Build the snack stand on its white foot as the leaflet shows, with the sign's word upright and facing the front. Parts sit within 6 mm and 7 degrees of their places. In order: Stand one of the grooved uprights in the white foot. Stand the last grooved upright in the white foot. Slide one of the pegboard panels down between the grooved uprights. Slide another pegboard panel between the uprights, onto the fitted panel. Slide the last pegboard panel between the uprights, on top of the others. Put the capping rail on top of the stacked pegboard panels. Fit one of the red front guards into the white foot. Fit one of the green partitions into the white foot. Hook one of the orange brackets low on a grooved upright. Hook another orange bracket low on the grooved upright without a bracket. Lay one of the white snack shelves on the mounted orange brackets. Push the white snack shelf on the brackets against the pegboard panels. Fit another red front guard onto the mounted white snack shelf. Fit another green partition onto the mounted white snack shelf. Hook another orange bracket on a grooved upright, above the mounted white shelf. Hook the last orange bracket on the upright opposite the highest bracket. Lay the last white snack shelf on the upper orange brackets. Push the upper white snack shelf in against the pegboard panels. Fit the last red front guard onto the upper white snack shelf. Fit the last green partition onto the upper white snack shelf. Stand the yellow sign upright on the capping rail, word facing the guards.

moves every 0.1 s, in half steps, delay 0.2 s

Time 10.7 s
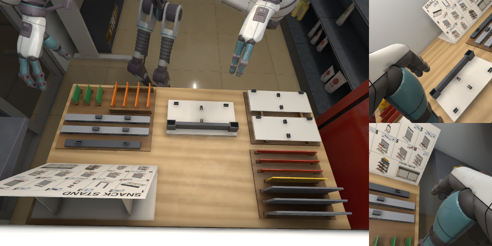C562 R395634367500600500463500407119t521486652i530630654m506630655e311604454 L555622379500600500537500593119t521514652i530370654m506370654e611645473

hold
R500502500
L500502500
R500502500e499494502 Le500496506
R500502500e500490504 Le498492510
Re500486506 Le498490512
Re500486506 Le499490515
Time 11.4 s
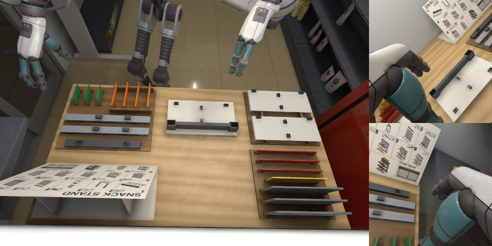C562 R395634367499600500463500407119t521486652i530630654m506630655e311603454 L556622378500600500537500593119t521514652i530370654m506370654e611644474

Re499484508 Le498488516
R500504500e501480509 L500502500e497484518
Re500476511 Le497482520
Re502476511 Le496482522
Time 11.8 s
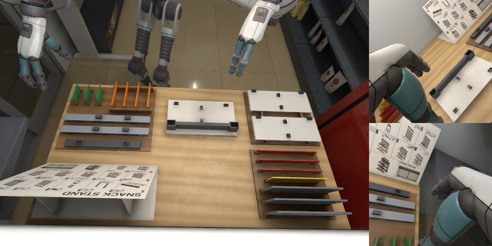C562 R395634367500600500463500407119t521486652i530630654m506630655e311599456 L555622379500600500537500593119t521514652i530370654m506370654e610641477

Re501472513 L500502500e496480522
Re503472514 Le496478522
Re505472515 Le496478522
R500502500e505470515 Le496476522
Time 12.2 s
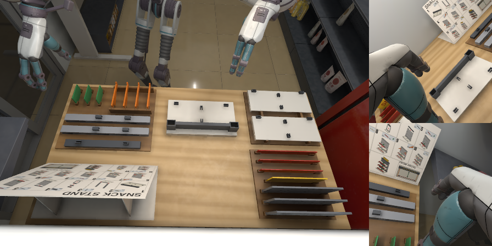C562 R395634367499600500463500407119t521486652i530630654m506630655e311594458 L555622378500600500537500593119t521514652i530370654m506370654e610636482

Re507470515 Le497478520
Re509470516 Le497478520
R502500501e510466519 Le497476520
Re512462520 Le497476520
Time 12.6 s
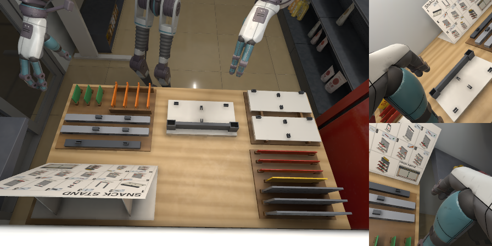C562 R395635367499600500463500407119t521486652i530630654m506630655e313587461 L555622379500600500537500593119t521514652i530370654m506370654e609631486

R500500500e514462520 L499500502e497476518
R500500500e514468520 Le499480515
Re511474517 L500498500e498484510
R502500501e510480514 Le499490508
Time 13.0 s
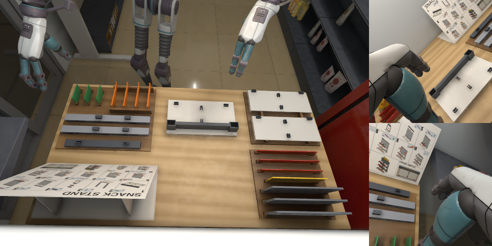C562 R395634367499600500463500407119t521486652i530630654m506630655e316579465 L555622379500600500537500593119t521514652i530370654m506370654e608626490

Re506484511 L500498500
R500494500 L500496500
L500498500
hold
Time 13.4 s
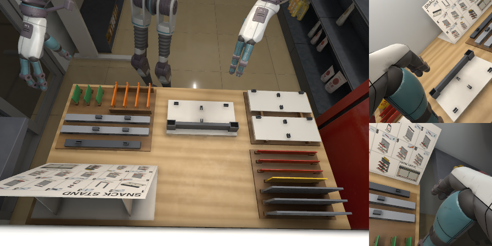C562 R395634367500600500463500407119t521486652i530630654m506630655e317575468 L555622379500600500537500593119t521514652i530370654m506370654e608624492

hold
hold
hold
hold
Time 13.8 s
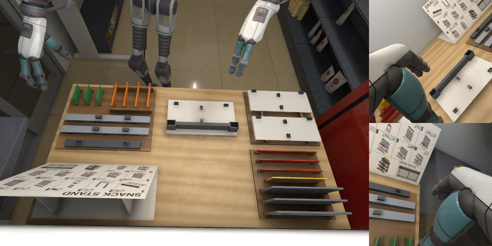C562 R395634367500600500463500407119t521486652i530630654m506630655e317575468 L555622378500600500537500593119t521514652i530370654m506370654e608624491

L496500500 B500501501
L489500500 B500503502
L484498498500502500500 B500505503
L478498496 B500507505
L474500496499502502500 B500508506
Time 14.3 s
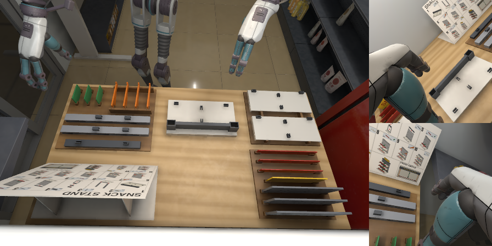C562 R396634367500600500463500407119t521486652i530630654m506630655e319575466 L555622379500600500537500593119t521514652i530370654m506370654e610624491

L467500498499504502500 B500510507
L460498497500504500500 B500511508
L454498496500504500500 B500513510
L452500495500504500500 B500514511
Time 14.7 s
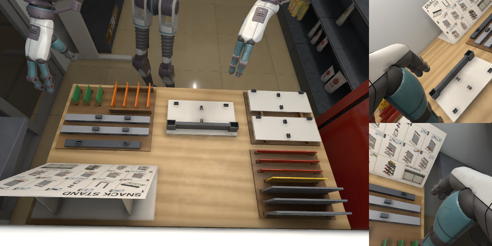C562 R405634364500600500466500406119t521486652i530630654m506630655e324575462 L555622379500600500537500593119t521514652i530370654m506370654e615622490

L450500496499504502500 B500515511
L447498497499506502500e507474479 B500516511
L445498495 B499516512
L444498497499504502500 B499516512
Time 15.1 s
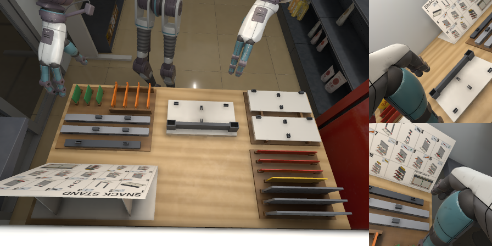C562 R415634361500600500468500405119t521486652i530630654m506630655e332575455 L555622378500600500537500593119t521514652i530370654m506370654e624617487

L445502499499506502500 B500516512
L444498496500506500500 B500516511
L447498494500504500500 B500515511
L449500495499504502500 B500514511
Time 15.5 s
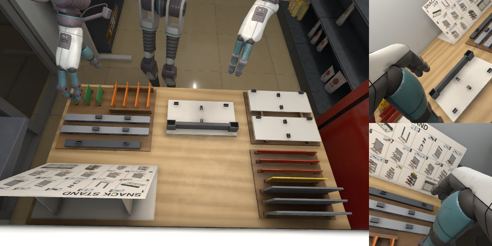C562 R428634357499600500472500404119t521486652i530630654m506630655e342575449 L555622379500600500537500593119t521514652i530370654m506370654e634609485

L452498498499504502500 B500514510
L456498498499504502500 B500513509
L462498498499504502500 B500511508
L467500498 B500509507
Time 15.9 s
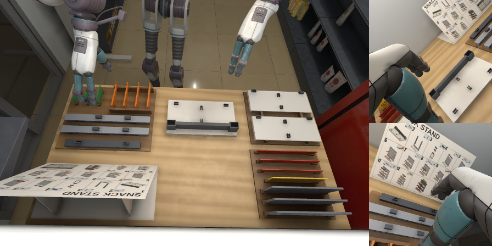C562 R439634354499600500475500403119t521486652i530630654m506630655e350575443 L555622379501600500537500593119t521514652i530370654m506370654e642601481

L471498498500502500500e507462483 B500508506
L478498499e505468487 B500506505
L487498499499502502500e501484494 B500504503
L491498500
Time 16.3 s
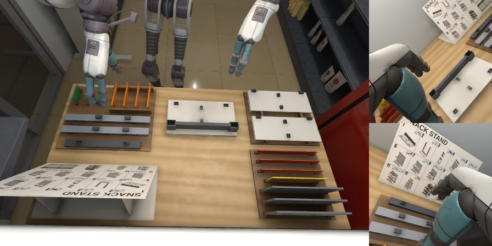C562 R446634352499600500477500403119t521486652i530630654m506630655e355575440 L556622379501600500536499593119t521514652i530370654m506370654e647593480

hold
hold
hold
hold
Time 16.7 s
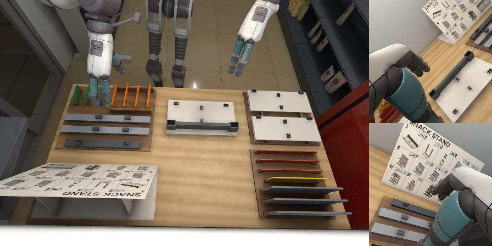C562 R447634352500600500477500403119t521486652i530630654m506630655e356575440 L555622379500600500537500593119t521514652i530370654m506370654e648592479

hold
E498500
E482500
E452499
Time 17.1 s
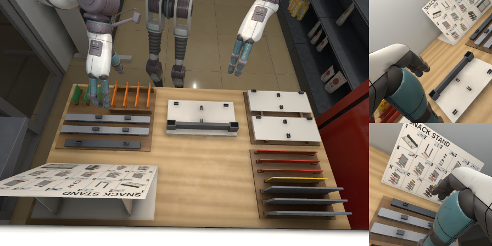C562 R447634352500600500477500403119t521486652i530630654m506630655e356575440 L555622379500600500537500593119t521514652i530370654m506370654e648592480

E418498
E391497
E379497
E385497
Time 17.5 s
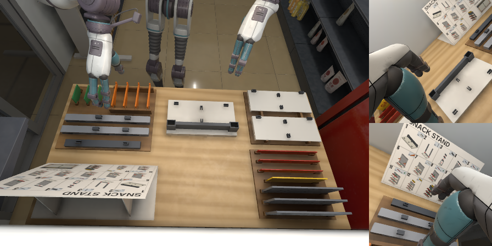C562 R447634352500600500477500403119t521486652i530630654m506630655e356575440 L555622379500600500537500593119t521514652i530370654m506370654e648592480

E410498
E445499
hold
hold
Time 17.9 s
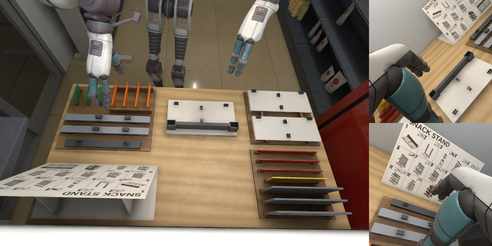C562 R447634352500600500477500403119t521486652i530630654m506630655e356575440 L555622379500600500537500593119t521514652i530370654m506370654e648592480

hold
hold
hold
hold
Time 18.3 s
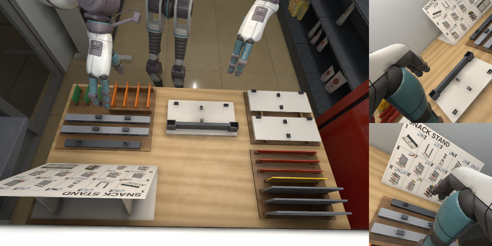C562 R447634352500600500477500403119t521486652i530630654m506630655e356575440 L555622379500600500537500593119t521514652i530370654m506370654e648592480

R495518495t500502501i500498501m500498500 L510508481t500498501i500502501m500502500
R487538489500498500500t500505501i500495501m500494500 L521514460498498500500t500495501i500505501m500506500
R478560476500494500500t500508501i500492501m500491500 L536518436496496501500t500492501i500508501m500509500
R472566470500490500500t500510501i500491500m500490500e492528510 L543518422496496501500t500490501i500509500m500510500
R473562473500490500500t500510500i500490500m500490500e492524510 L539516429496496501500t500490500i500510500m500510500
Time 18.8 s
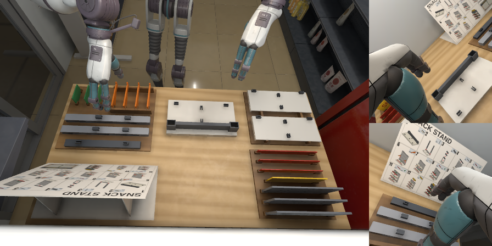C562 R444643348499600500480500402109t522493653i530622655m506623654e355579441 L561625369499600498535502594109t522507653i530378655m506377654e648589478

R476548477500492498500t500511500i500490500m500489500e492520510 L530510444494496501500t500489500i500510500m500511500
R479542482500492498500t500511500i500490500m500489500e494520510 L526508453494494501500t500489500i500510500m500511500e503436485
R480542484498492499500t500511500i500489500m500489500e494520510 L526508455494494501500t500489500i500511500m500511500e500390482
R479546480498492500500t500511500i500489500m500489500e496520507 L531508448494494501500t500489500i500511500m500511500e492372475
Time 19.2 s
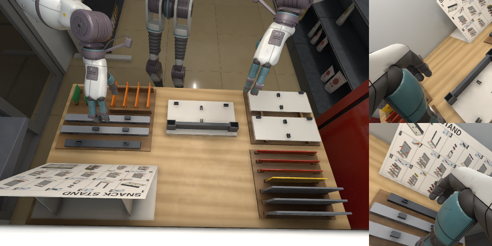C562 R439654344500600501487501401082t522507653i530609655m506609654e354583442 L568627356499600496531504595082t522493653i530391655m506391654e649576474

R476556477500490500500t500510500i500489500m500489500e497524507 L533514441494494501500t500490500i500511500m500511500e484396469
R476562475500488498500t500510500i500489500m500489500e499528506 L535516432492494502500t500490500i500511500m500511500e479428464
R476566475498490499500t500509500i500489500m500489500e499530506 L543514420490492502500t500491500i500511500m500511500e476442458
R478572478498492500500t500509500i500489500m500489500e505532505 L551516412490490502500t500491500i500511500m500511500e472450451
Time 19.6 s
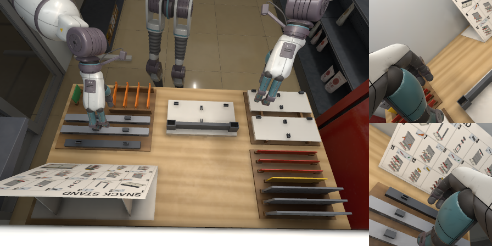C562 R435664339500600501494501400059t522518653i530597655m506597655e354588444 L574629345499600492528508596059t522482653i530403655m506403654e646552467

R487562489500494500500t500509500i500494500m500495500e507530503 L555520409488488503500t500491500i500511500m500511500
R497540495t500503500i500496500m500495500e505520503 L554520407488486501500t500490500i500511500m500511500
R500522500498498499500t500503500 L557524409488486501500t500490500m500511500
R500508500t500501500i500497500m500499500 L555526409488488501500t500489500i500506500m500505500
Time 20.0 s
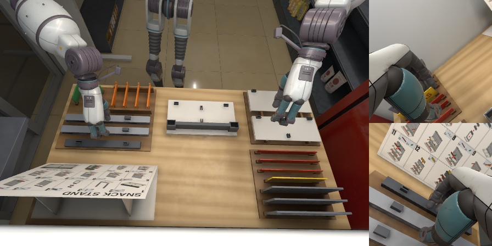C562 R432677336500600501498501400039t522527653i530587655m506588655e355594444 L586633325498599485520515597034t522471653i530417655m506417655e639542455

Rt500506499i500495499m500498499 L555530409488488503500t500500499i500502500m500501500
Rt500502500i500500499m499500500 L555532409488488503500t500494498i500508498m500503499
Ri500502500m500500501 L557536409488490501500t500499500i500502500m500502500
Rm500501500 L555538411488490501500t500497501
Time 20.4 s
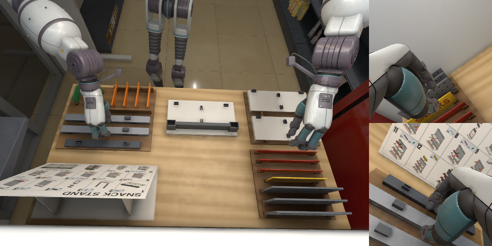C562 R432678336500600500499500400033t522531653i530583654m506585654e355595444 L597639305498597477511523597021t522464653i530423655m506422654e630540441

L554544413490490500500t500498501
L552552416492490500500t500496499i500503499m500502499
L543558428492492500500t500498500i500500499m500501500
L532560443494494499500i500499500
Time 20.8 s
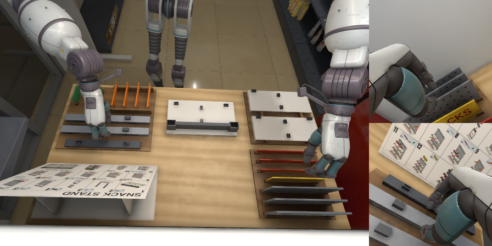C562 R432678336500600500499500400036t521530653i530586655m506586654e355595444 L608648286499596471505529596015t522460653i530425655m506424654e617545424

R500500500 L525556465i500498501
L512542483496498501500m500499500e495552489
L509526496e511540504
L506510499e510520506
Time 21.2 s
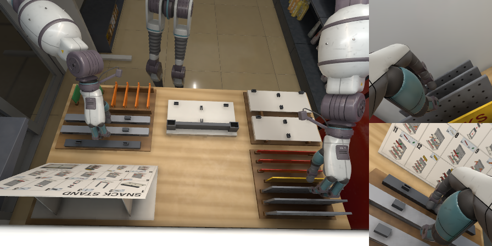C562 R432678336500600500499500400036t521530653i530586655m506586654e355595444 L612659278499595468502532595015t522460653i530424655m506425655e609555416

Le503506503
hold
hold
hold
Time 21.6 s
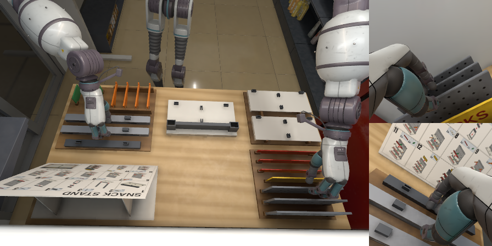C562 R432678336500600500499500400036t521530653i530586655m506586654e355595444 L613660278499595467502533595015t522460653i530424655m506424654e610557416

hold
R496508499500500502500
R492522500
R494532501
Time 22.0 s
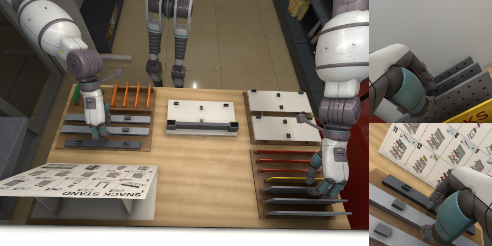C562 R431679336499600500499500400036t521530653i530586655m506586654e355595444 L613660278499595467502533595015t522460653i530424655m506424654e610558416

R498530500
R500526498
R502524500
R502516501
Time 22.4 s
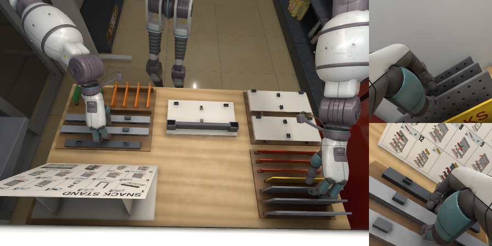C562 R430685336499600500499500400035t521530653i530586655m506586654e356599445 L613660278499595467502533595015t522460653i530424655m506424654e610558416

Rm500501501
hold
Rm500502502
Rt500502500i500498500m500501501
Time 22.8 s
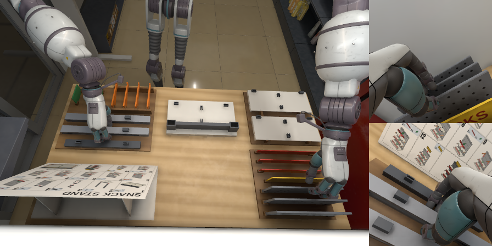C562 R431686336499600499499499400034t522531653i530586655m506584654e357600445 L613660278499595468502533595015t522460653i530424655m506424654e610558416

Rt500505500i500495500m500497501
Rt500505500i500495500m500496501
Rt500505500i500495500
Rt500499500i500495500m500494500
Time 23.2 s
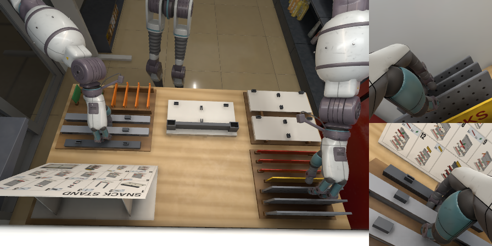C562 R431686336499600499499499400028t522534654i530582655m506582655e357600445 L613660278499595468502533595015t522460653i530424655m506424654e610558416

Rt500505499i500497499m500498499
Rt501517495i500491497m500495497
Rt503529491i500485495m500493497
R498502500t503531490i500483494m501491497
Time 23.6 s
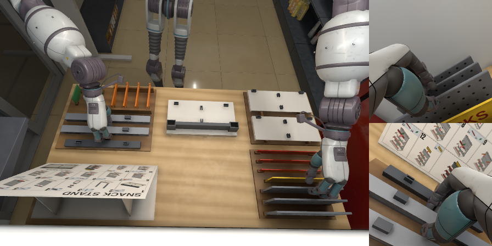C562 R431686336499600499499499400026t521534653i530580654m506580654e357600445 L613660278499595468502532595015t522460653i530424655m506424654e610558416

R498486500i499482494e497484497
R502464500500498502500i499482494e493472496
R510434500495494505500m500490496e491464496 Le502500501
R523416503492490510500e493458496 Le500500500
